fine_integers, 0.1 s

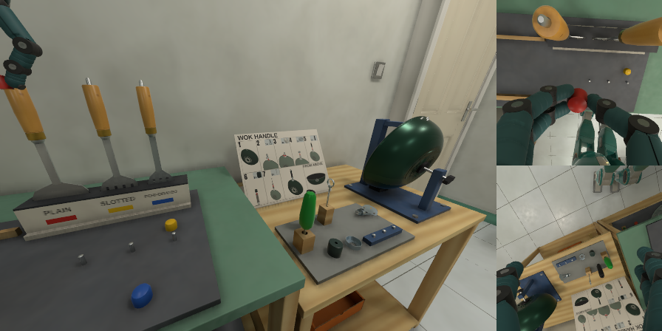R 329 -296 455, -1 0 -100, 0 100 0, 126, tips 0 -75 146, 12 74 147, -12 74 147. L 470 362 318, 0 -1 -100, 37 -93 0, 15, tips 0 16 145, 12 -14 146, -12 -17 147. Base. Camera 201 0 281, 94 0 -35, 0 -100 0
32859,-29616,45451,-34,-31351,47,12610,0,-7491,14558,1151,7367,14673,-1152,7366,14673,46972,36160,31772,30817,5828,-52,1455,0,1622,14542,1152,-1399,14610,-1151,-1687,14682,0,0,0

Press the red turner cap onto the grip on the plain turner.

32871,-29597,45480,-34,-31349,49,12610,0,-7487,14560,1151,7360,14675,-1151,7360,14675,49479,39361,34372,30874,5842,-41,52,0,344,14040,1152,-541,14264,-1151,-508,14291,-3,5,0
